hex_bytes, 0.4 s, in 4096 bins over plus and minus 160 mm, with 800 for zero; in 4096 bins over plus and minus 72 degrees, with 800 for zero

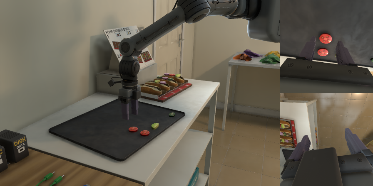R 719 6 1696, 0 100 0, 97 0 -24, 94. L -44 450 1052, 0 100 0, 57 0 82, 54. Base. Camera 529, 0 32 95, 100 0 0

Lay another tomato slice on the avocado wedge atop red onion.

80080080080080080000079B80A8F47FF8017F26DA800800800
